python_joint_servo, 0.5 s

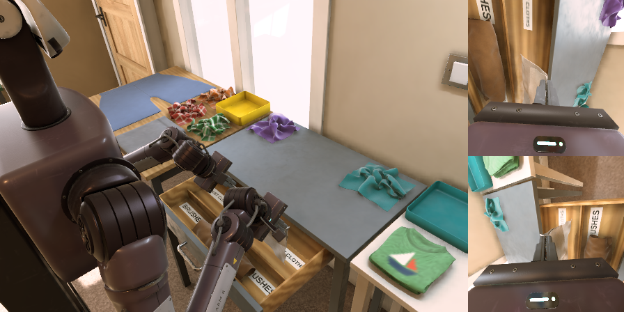R joints -13 24 -20 130 -2 -78 -57, 445 -157 910, 57 1 -82, -82 0 -57, 2. L joints 8 18 -31 122 -60 -89 5, 445 69 919, 57 -1 -82, 82 0 57, 3. Torso joints 762. Base. Camera 23 -614 1613, 44 67 -59, 79 -60 -10
right.servo_j([-0.226, 0.421, -0.354, 2.277, -0.036, -1.357, -0.994])
right.gripper.move(0.002)
left.servo_j([0.136, 0.320, -0.538, 2.132, -1.039, -1.558, 0.089])
left.gripper.move(0.003)
torso.move(0.762)
base.move(0.000, 0.000, 0.000)

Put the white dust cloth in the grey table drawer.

right.servo_j([-0.241, 0.280, -0.297, 2.193, -0.097, -1.436, -1.075])
right.gripper.move(0.004)
left.servo_j([0.028, 0.180, -0.424, 2.067, -1.046, -1.607, -0.059])
left.gripper.move(0.004)
